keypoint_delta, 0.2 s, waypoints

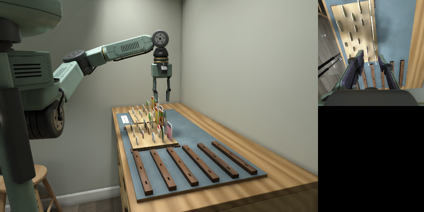R 11 162 859, 1 100 4, 99 -1 14, 39. Base. Camera 369, 0 23 97, 100 1 0

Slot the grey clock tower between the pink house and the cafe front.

R461487469463502516544498504 B500500500
